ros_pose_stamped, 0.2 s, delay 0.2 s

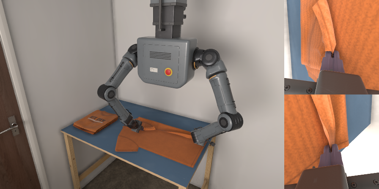R 235 -219 21, 76 0 -65, 65 1 76, 4. L 133 278 23, 76 0 -65, -65 0 -76, 4. Base. Camera -1041 -501 892, 78 51 -37, 54 -84 -1
right_pose: {position: {x: 0.2355, y: -0.2193, z: 0.0209}, orientation: {x: 0.640, y: 0.644, z: 0.295, w: 0.297}}
right_gripper: {position: 0.0042}
left_pose: {position: {x: 0.1334, y: 0.2781, z: 0.0226}, orientation: {x: -0.642, y: 0.641, z: -0.297, w: 0.298}}
left_gripper: {position: 0.0035}
base: {forward: 0.0000, left: 0.0000, turn_left: 0.000}

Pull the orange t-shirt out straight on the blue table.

right_pose: {position: {x: 0.2367, y: -0.2193, z: 0.0229}, orientation: {x: 0.640, y: 0.644, z: 0.295, w: 0.297}}
right_gripper: {position: 0.0182}
left_pose: {position: {x: 0.1344, y: 0.2778, z: 0.0241}, orientation: {x: -0.642, y: 0.641, z: -0.297, w: 0.298}}
left_gripper: {position: 0.0176}
base: {forward: -0.0001, left: 0.0000, turn_left: 0.000}
